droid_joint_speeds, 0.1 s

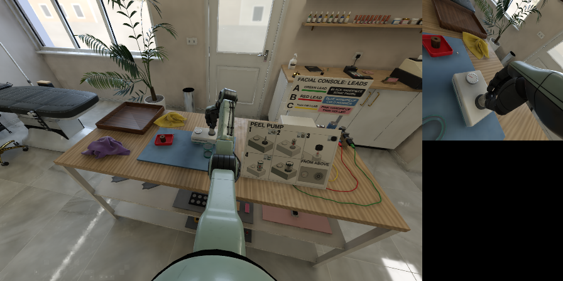R joints 4 61 55 19 -84 -28, 874 33 145, 0 1 -100, 88 48 0, 19, tips 20 37 148, 31 74 150, 9 76 150, -13 49 71. Torso joints 553. Camera 114 4 691, 75 3 -66, 4 -100 0

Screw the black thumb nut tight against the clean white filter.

[-0.22, -0.23, 0.49, -0.93, 0.00, 1.46, 0.96, 0.000, 0.000, 0.000, 0.000, 0.000, 0.000, 0.000, 0.000, 0.000, 0.000, 0.000, 0.000, 0.000]
